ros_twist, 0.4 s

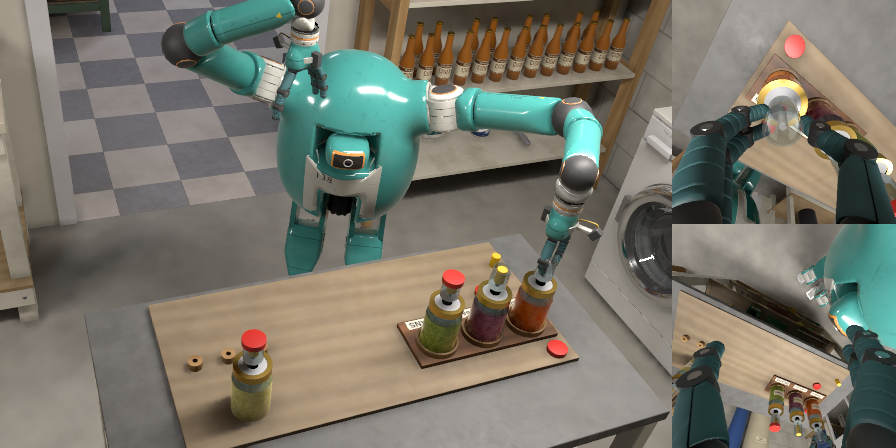R 284 -114 395, 0 0 -100, -85 53 0, 126, tips 0 -75 146, 12 74 147, -12 74 147. L 490 469 208, 3 0 -100, 89 -46 2, 28, tips 0 23 144, 12 -23 145, -12 -22 146. Base. Camera 1769 37 1259, -78 -2 -63, -11 99 10

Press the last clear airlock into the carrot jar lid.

right_twist: {linear: {x: 0.000, y: 0.000, z: 0.000}, angular: {x: 0.00, y: 0.00, z: 0.00}}
right_gripper: {position: 0.126}
right_thumb: {thumb_x: 0.000, thumb_y: 0.000, thumb_z: 0.000}
right_index: {index_x: 0.000, index_y: 0.000, index_z: 0.000}
right_middle: {middle_x: 0.000, middle_y: 0.000, middle_z: 0.000}
left_twist: {linear: {x: 0.000, y: -0.001, z: 0.009}, angular: {x: 0.00, y: 0.00, z: 0.00}}
left_gripper: {position: 0.015}
left_thumb: {thumb_x: 0.000, thumb_y: 0.082, thumb_z: 0.048}
left_index: {index_x: 0.000, index_y: -0.066, index_z: 0.029}
left_middle: {middle_x: 0.000, middle_y: -0.066, middle_z: 0.030}
cmd_vel: {linear: {x: 0.000, y: 0.000}, angular: {z: 0.000}}
